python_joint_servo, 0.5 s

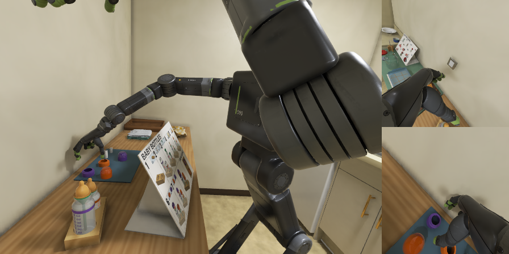R joints 89 37 -122 64 74 -31 49, 641 -312 920, 0 0 -100, 100 -5 0, 82, tips 15 0 124, 23 97 125, 6 97 125, -10 40 66, -21 39 59. L joints 87 35 -35 102 49 -103 107, 545 189 1405, 54 -61 -58, -69 -71 12, 96, tips 15 12 123, 21 -106 124, 4 -106 125, -13 -107 122, -28 -104 102. Torso joints 391. Base. Camera 474 530 1300, -33 -91 -26, -94 32 9
right.servo_j([1.559, 0.650, -2.126, 1.116, 1.285, -0.538, 0.850])
right.gripper.move(0.082)
right.move_thumb(0.015, 0.000, 0.124)
right.move_index(0.023, 0.097, 0.125)
right.move_middle(0.006, 0.097, 0.125)
right.move_ring(-0.010, 0.040, 0.066)
right.move_little(-0.021, 0.039, 0.059)
left.servo_j([1.525, 0.616, -0.605, 1.781, 0.853, -1.805, 1.875])
left.gripper.move(0.096)
left.move_thumb(0.015, 0.012, 0.123)
left.move_index(0.021, -0.106, 0.124)
left.move_middle(0.004, -0.106, 0.125)
left.move_ring(-0.013, -0.107, 0.122)
left.move_little(-0.028, -0.104, 0.102)
torso.move(0.391)
base.move(0.000, 0.000, 0.000)

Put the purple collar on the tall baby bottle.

right.servo_j([1.356, 0.528, -2.055, 0.818, 1.413, -0.423, 0.658])
right.gripper.move(0.063)
right.move_thumb(0.015, 0.011, 0.124)
right.move_index(0.023, 0.089, 0.125)
right.move_middle(0.006, 0.088, 0.125)
right.move_ring(-0.010, 0.041, 0.065)
left.servo_j([1.525, 0.617, -0.604, 1.782, 0.853, -1.806, 1.876])
